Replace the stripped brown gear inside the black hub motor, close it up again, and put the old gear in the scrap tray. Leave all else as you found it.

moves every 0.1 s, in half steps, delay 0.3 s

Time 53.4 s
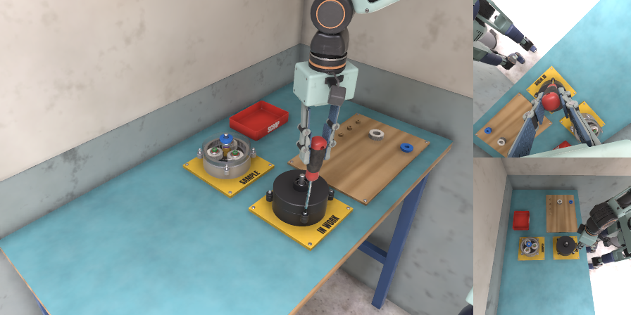C537 R539622412500600500406500467032e612512383

R500490500500506500500
R500490498500546500500
R502494496500590500500
R500498496500612500500
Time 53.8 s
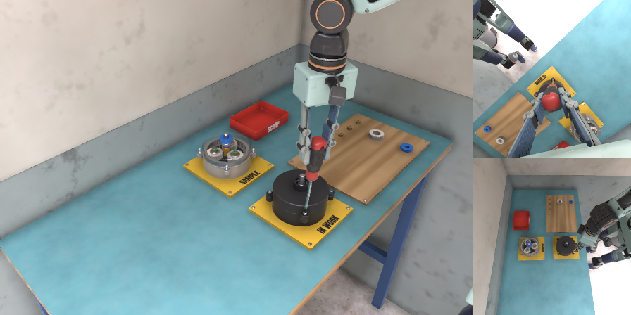C537 R539621412500600500405500468032e612512383

R498500496500614500500
R498500496500612500500
R498500496498616500500
R496500496498614500500
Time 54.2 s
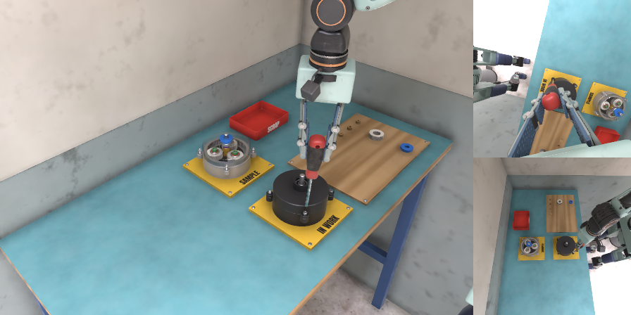C537 R539621411500600500409500541032e612512381

R496500498500614500500
R496500500500616500500
R496500500500616500500
R496500500500616500500
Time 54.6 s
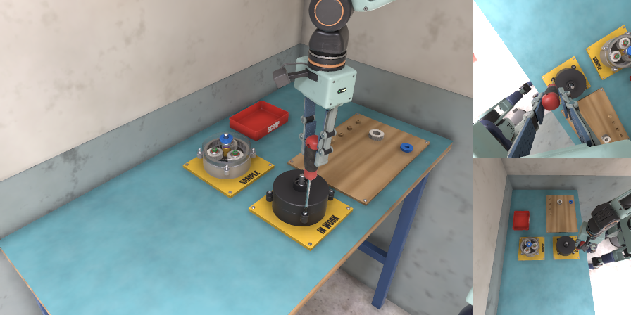C537 R538621411500600500471500596032e611512379

R496500502500614500500
R496498502500612502500
R498498504500612502500
R498498504498614500500e492502486
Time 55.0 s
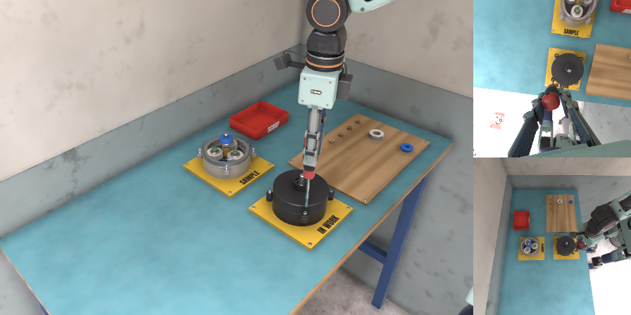C537 R537621411500600500555500584032e609512378

R498500504498614500500
R500500504500614500500
R502500504500614500500
R502500504500612500500
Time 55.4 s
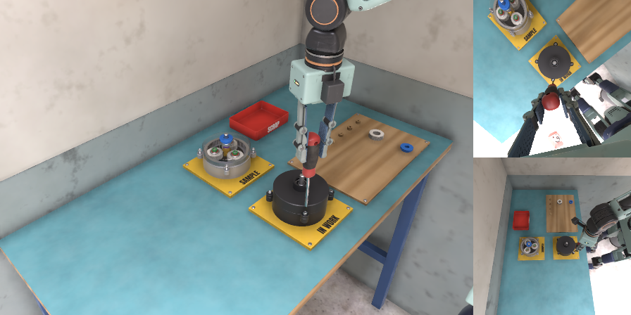C537 R537621412500600499599500514032e607512375

R502500504500614500500
R502498502500616500500
R504498502500606500500
R504500502500566500500
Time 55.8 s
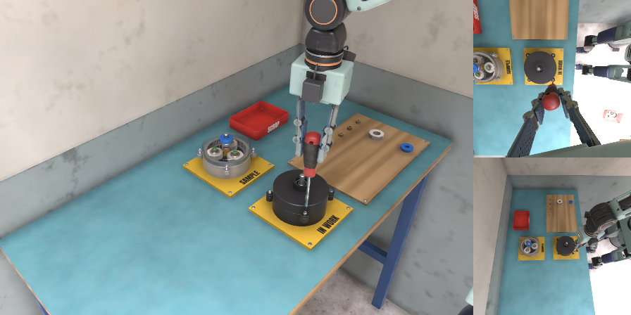C537 R537621413500600500576500435032e607512374

R502502500500522500500
R500502500500504500500
R500502500
R500508500
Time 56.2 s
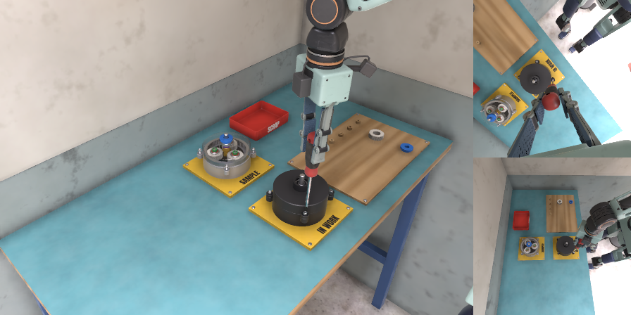C537 R538621413500600500534500406032e606512373

R500512500500492500500
R498508498500454500500
R496504498500410500500
R496504498500388500500
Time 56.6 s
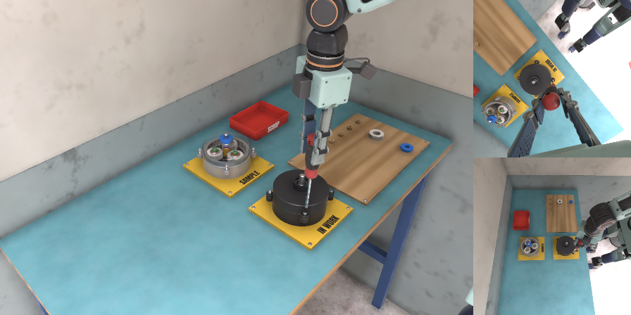C537 R538622413500600500536500407032e606512373

R498504496500384500500
R498504496500384500500
R498504496500386500500
R500504496500386500500
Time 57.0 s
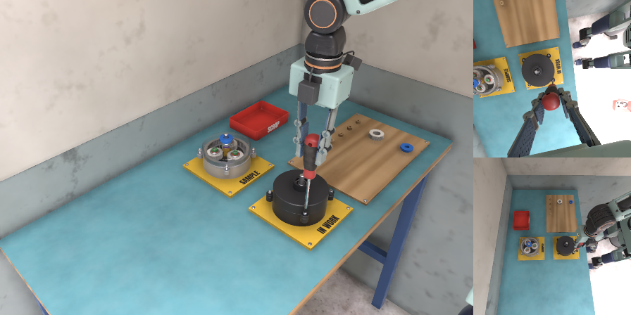C537 R537622412500600500590500456032e606512375

R500504496500384500500
R502504496500382500500
R502504496500382500500
R504504496500386500500
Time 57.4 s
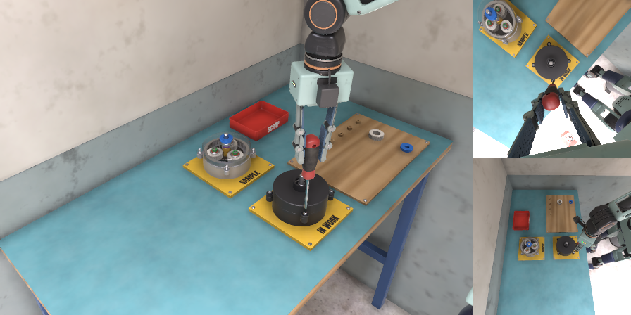C537 R537622411500600500593500538032e607512376

R504504498500384500500
R504504498500384500500
R504504498500384500500
R504504500500384500500
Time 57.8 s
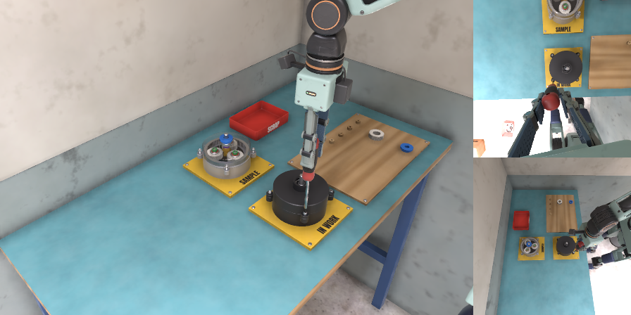C537 R538622411500600500531500595032e609512378

R504504502500386500500
R504504502500382500500
R504504502502382500500
R502504502502382500500
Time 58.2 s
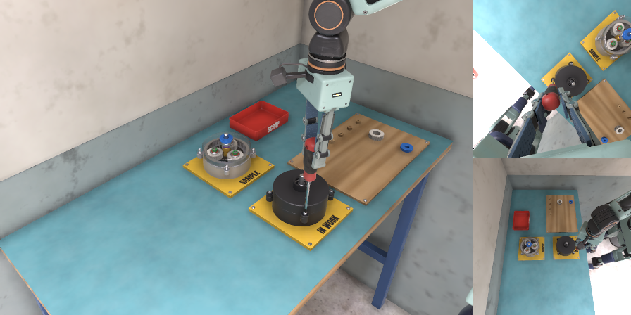C537 R538622411500600500450500587032e611512380

R502504504500386498500
R500504506500384498500
R500504504500392500500
R500504502500432500500
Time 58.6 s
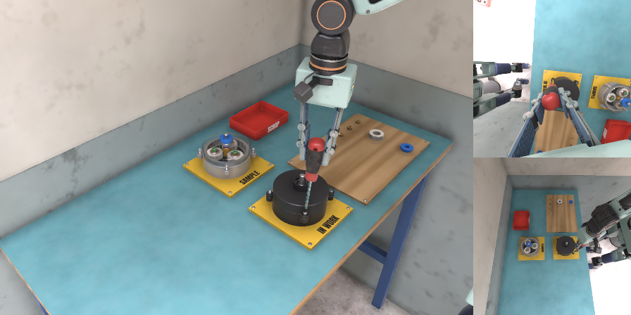C537 R539622411500600500401500517032e612512382

hold
hold
hold
R502496500
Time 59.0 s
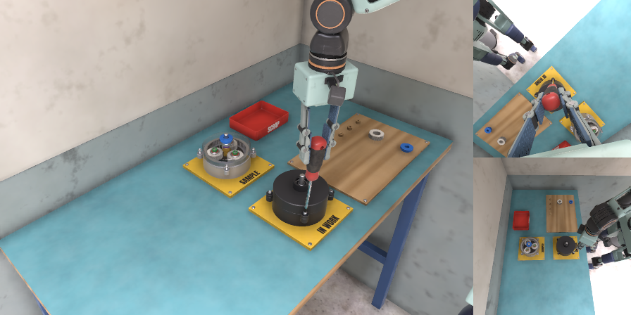C537 R539622412500600500406500467032e612512383

R502490500500506500500
R500490498500546500500
R500494496500590500500
R500498496500610500500
R498500496500612500500
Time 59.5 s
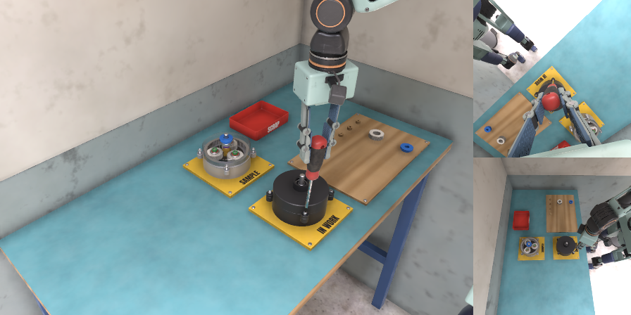C537 R539621412500600500404500473032e613512382

R498500496500614500500
R496500498500616500500
R496500498500612500500
R496500498498616500500
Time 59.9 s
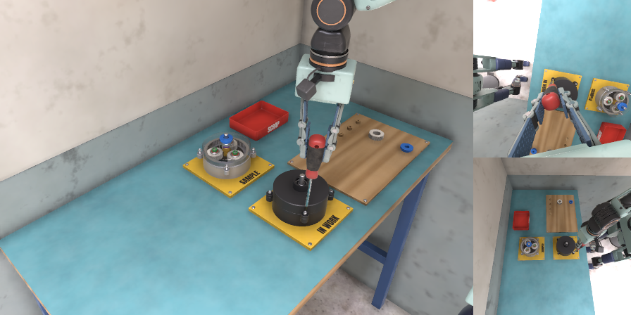C537 R539621411500600500414500551032e612512380

R496500498498614500500
R496500500500614500500
R496500500500614500500
R498500502500616502500
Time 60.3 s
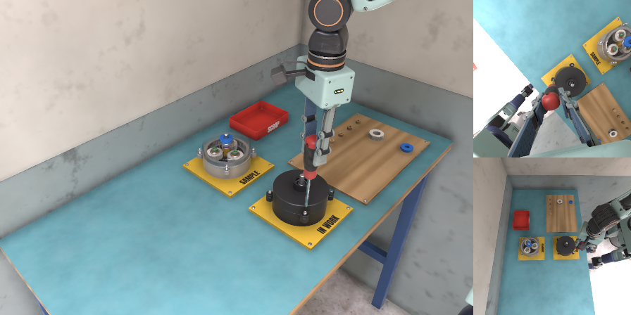C537 R538621411500600500482500598032e610512379

R498498504500614502500
R498498504500614500500
R498500504498614500500
R498500504498616500500
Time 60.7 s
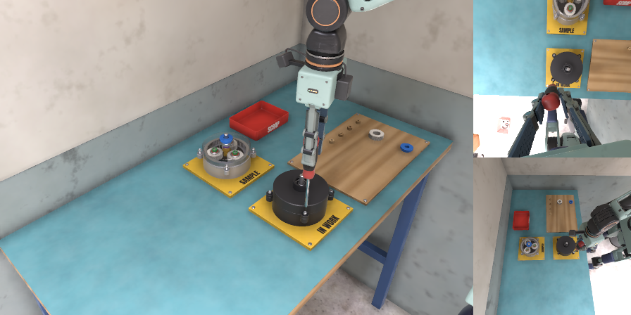C537 R537621411500600500562500578032e609512377

R500498504500616500500
R500500502500614500500
R502500502500614500500
R504500504500614500500
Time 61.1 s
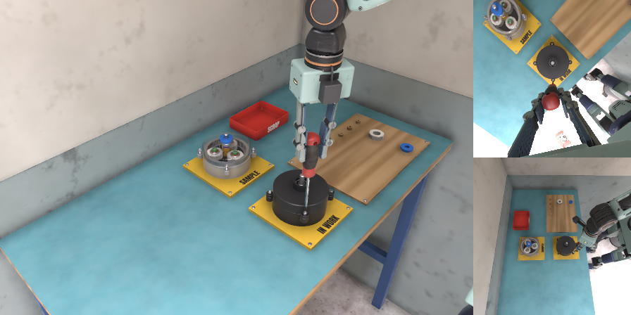C537 R537621412500600500600500504032e608512376

R504498504500614500500
R504500502500606500500
R502500500500566500500
R500500500500524500500
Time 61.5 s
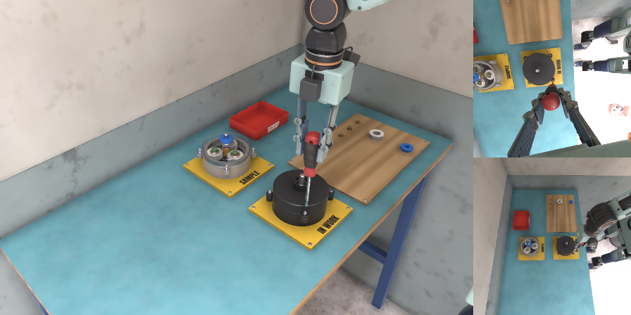C537 R538621413500600500568500427032e607512375

R500500500
R500504500
R500508500
R500510500500492500500
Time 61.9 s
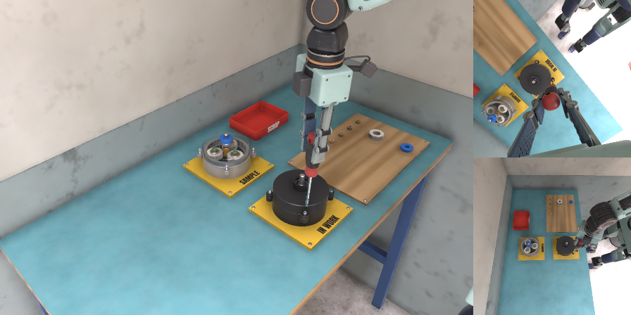C537 R538621413500600500533500406032e607512374

R498508500500452500500
R498504498500410500500
R498504498500388500500
R498504496500384500500
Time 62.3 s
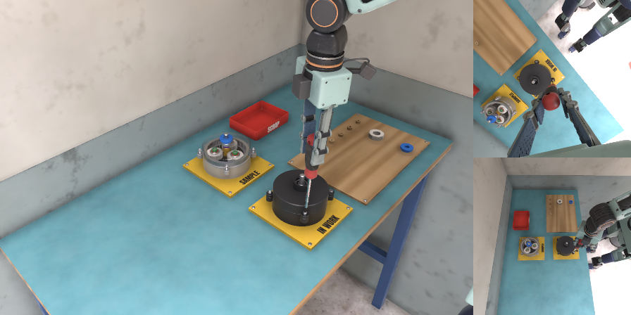C537 R538622413500600500540500408032e607512374

R498504496500386500500
R498504496500384500500
R500504496500384500500
R500504496500384500500
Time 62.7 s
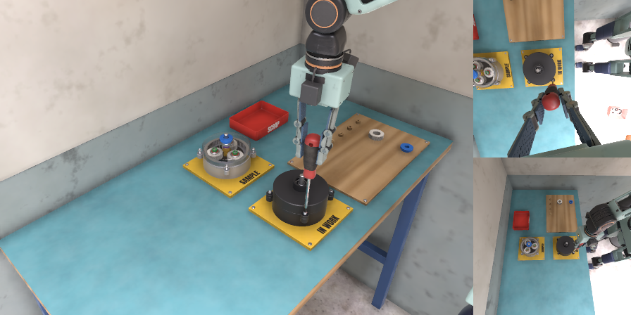C537 R537622412500600500594500465032e607512376

R502504496500384500500
R502504496500386500500
R502504498500386500500
R504504498500386500500
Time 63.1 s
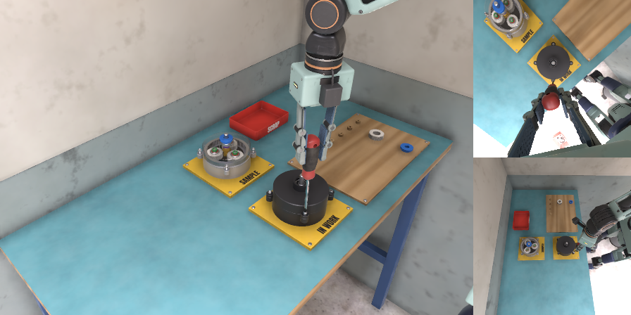C537 R537622411500600500587500549032e609512378

R504504498500384500500
R504504498502384500500
R504504500502384500500
R504504502500386500500
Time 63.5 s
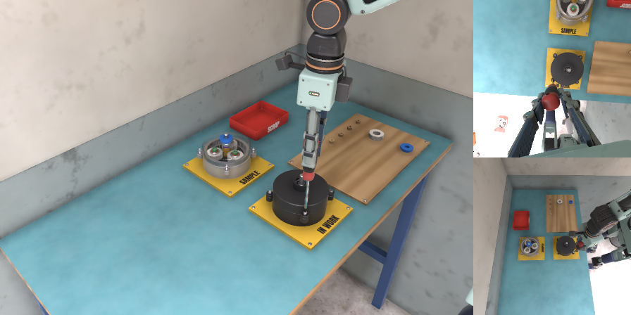C537 R538622411500600500521500598032e610512379

R504504504500384498500
R502504504500382498500
R502504504502384500500
R504504504502384500500
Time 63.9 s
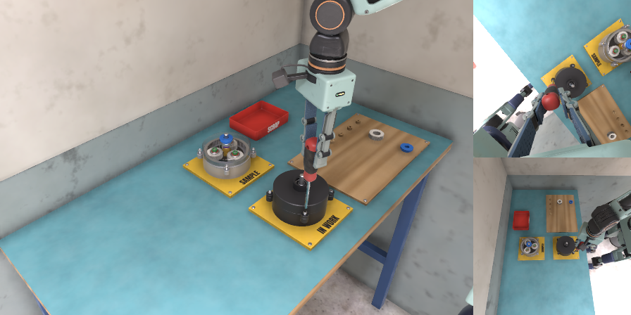C537 R539622411500600500440500580032e611512381

R502504504500384500500
R500504506500392500500
R500504504500432500500
R500504500502474500500
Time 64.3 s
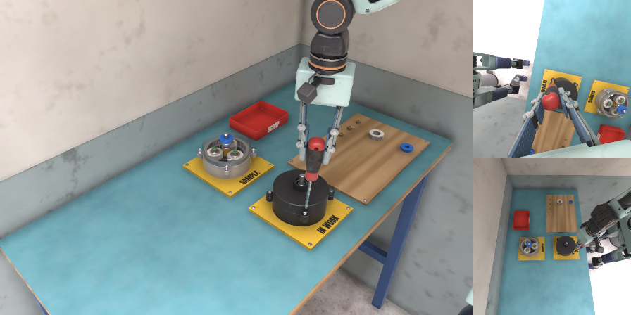C537 R539622412500600500400500507032e612512383

hold
hold
R500496502
R500490502500508500500
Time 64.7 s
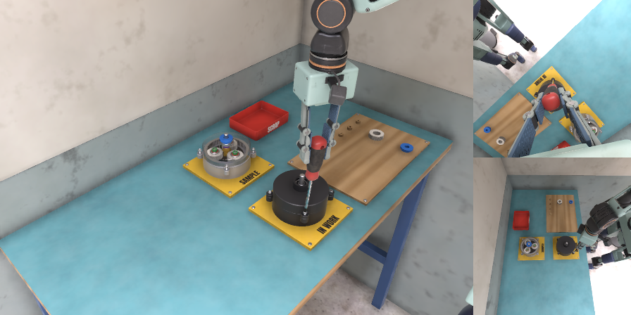C537 R539622412500600500406500466032e613512384

R500490498500548500500
R500496496500590500500
R500498496500610500500
R498500496500614500500
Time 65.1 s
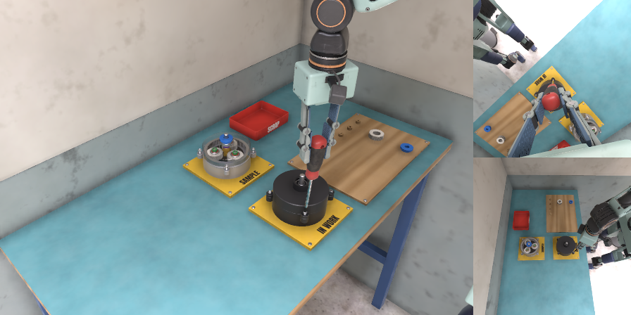C537 R539621412500600500404500473032e613512383

R498500496498612500500
R496500496498616500500
R496500498500614500500
R498500498500614500500
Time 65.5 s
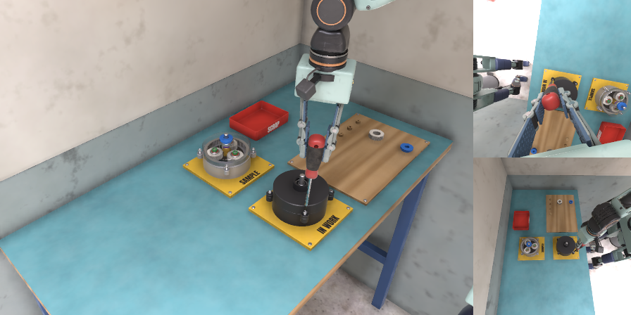C537 R539621411500600500414500550032e612512381

R498500500500614500500
R496498500500614500500
R496500502500614500500
R496500502500616502500
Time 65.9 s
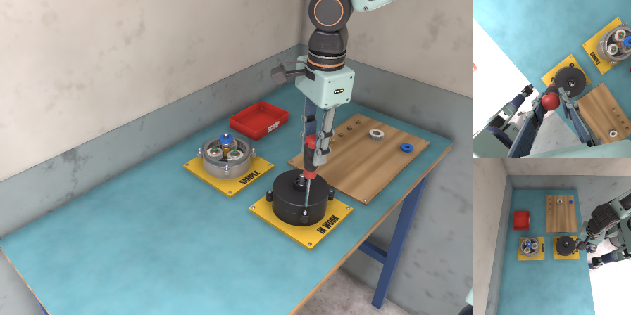C537 R538621411500600500482500598032e611512380

R496500502498614502500
R498498502498614500500
R500500504500614500500
R500500504500616500500
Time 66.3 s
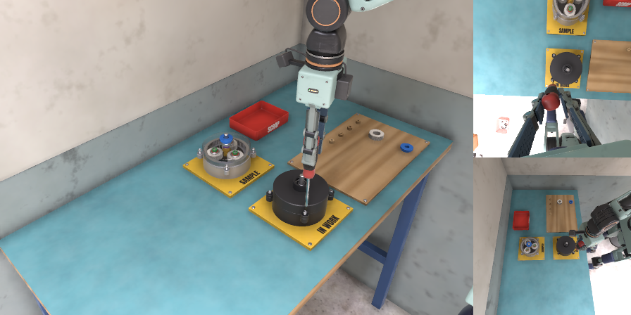C537 R537621411500600500563500578032e610512378

R500498504500614500500
R500498504500614500500e492500486
R502500504500614500500
R504500502500614500500
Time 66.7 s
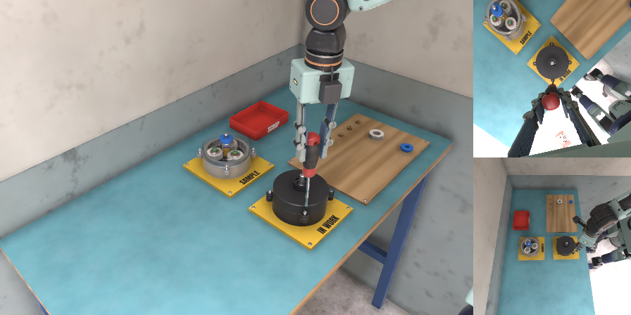C537 R537621412500600500600500504032e608512377

R504500502500614500500
R504500502500608500500
R502500502500568500500
R500500500
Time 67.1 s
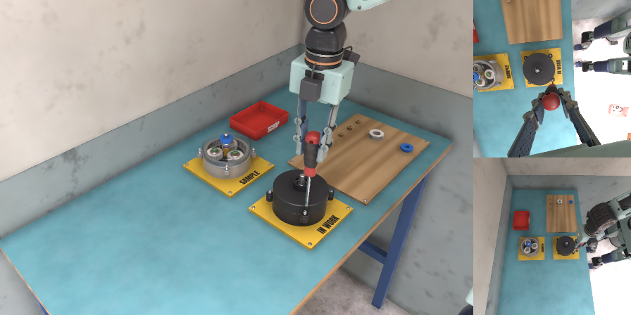C537 R538621413500600500569500427032e607512374

hold
R500502500500500500500
R500508500
R500512500500492500500
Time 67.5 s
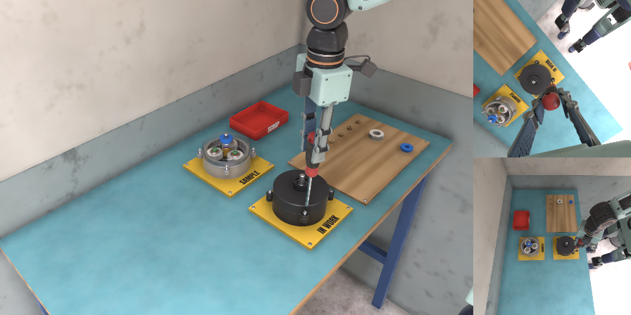C537 R538621413500600500534500406032e607512374

R498508500500452500500
R498504498500408500500
R498504498500386500500
R498504496500382500500
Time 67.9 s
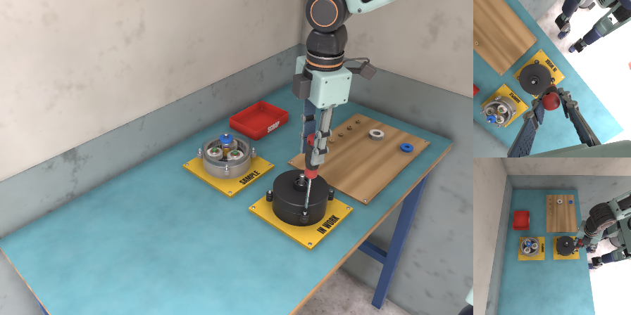C537 R538622413500600500540500408032e606512374

R498504496500380500500
R498504496500384500500
R500504496500384500500
R500504496500382500500
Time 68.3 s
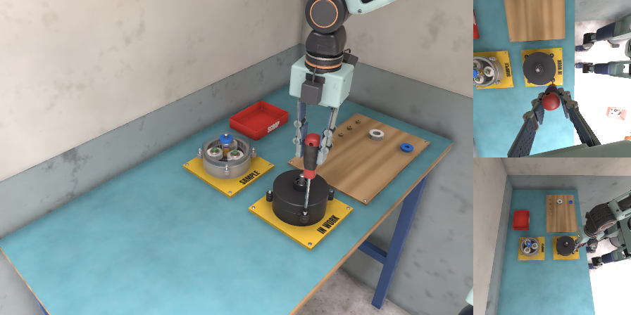C537 R537622412500600500594500467032e607512376

R502504496500382500500
R502504496500382500500
R502504498500382500500
R502504498500380500500
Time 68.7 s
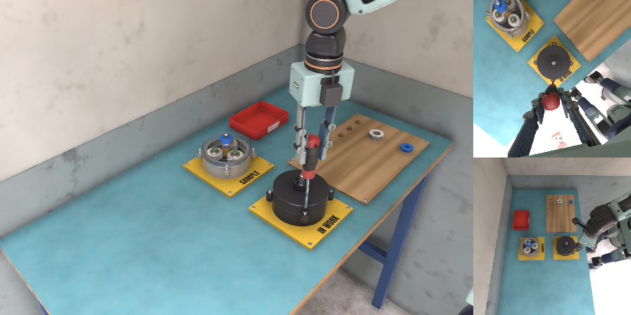C537 R537622411500600500586500551032e609512378

R504504498500380500500
R504504498500382500500
R504504500500382500500
R504504502500382500500
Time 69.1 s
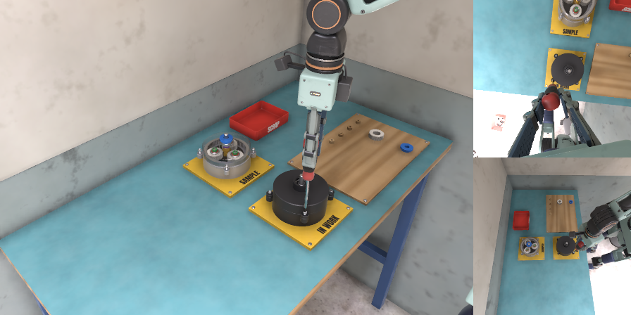C537 R538622411500600500516500599032e610512379

R504504502500382500500
R504504502502382500500
R502504504502382500500
R502504504500382498500
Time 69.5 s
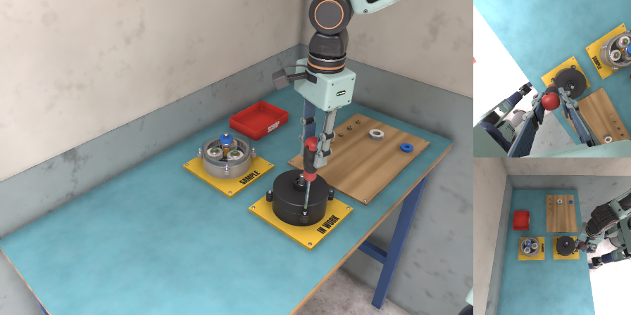C537 R538622411500600500435500576032e611512381

R500504506500382498500
R500504504500380500500
R500504504502384500500
R500504504502388500500
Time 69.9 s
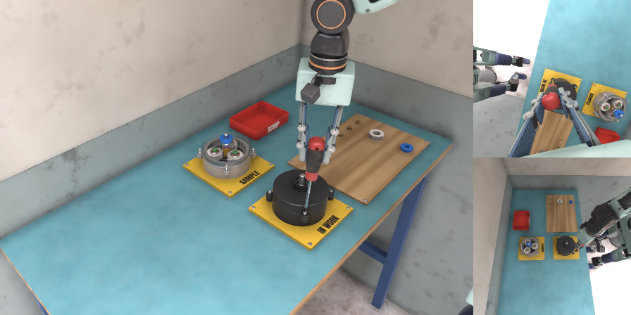C537 R539622412500600500400500498032e612512384

R500504504500430500500
hold
hold
hold
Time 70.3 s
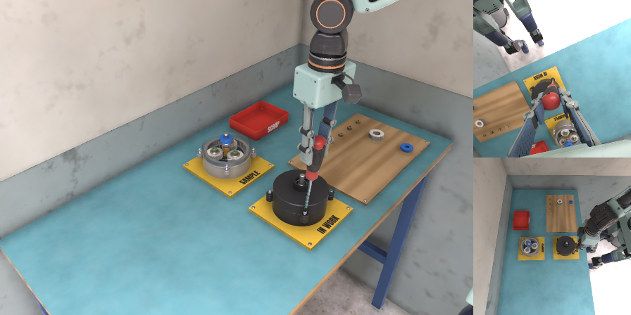C537 R539622412500600500432500427032e613512386

R500502500
R500498500500504500500
R500490500500522500500
R500482500500544500500
R502478500500570500500
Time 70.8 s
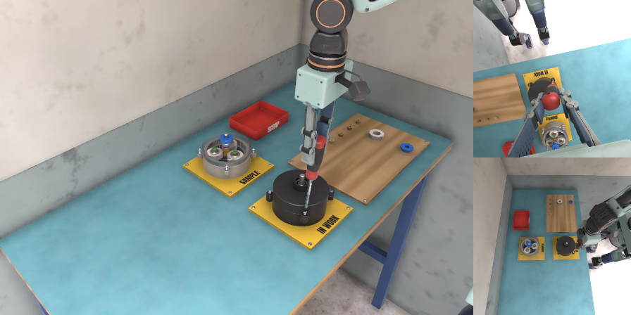C537 R539622413500600500435500424032e613512386

R502478500500590500500
R502480504500602500500
R506484508500604500500
R510490512500608500500
